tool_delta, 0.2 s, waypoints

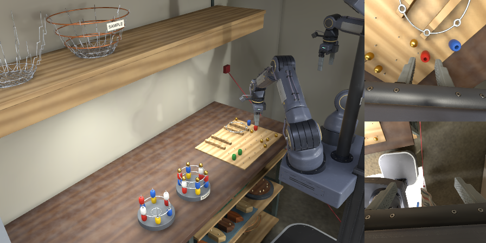R 723 616 1658, 0 100 0, 73 0 69, 110. L 378 927 1640, 0 100 0, 6 0 100, 36. Base. Camera 993, -2 48 87, 100 4 0

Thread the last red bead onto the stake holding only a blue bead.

R500500500500500500500 L500500520500500500500 B500500500
